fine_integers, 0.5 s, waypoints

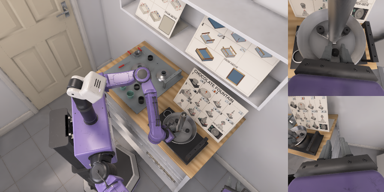R 660 -403 256, 55 64 -53, 76 -65 0, 31. L 498 -46 115, 68 23 -69, 32 -95 0, 28. Base. Camera 199 -490 1325, 12 52 -85, 98 -22 0
65973,-40335,25575,-22153,-10252,-12335,3118,49811,-4647,11503,-27428,-4550,-11669,2760,0,0,0

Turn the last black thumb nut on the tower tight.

66004,-40402,25531,-22147,-10246,-12332,3117,48284,-5466,11470,-27450,-4522,-11692,2760,21,0,-8
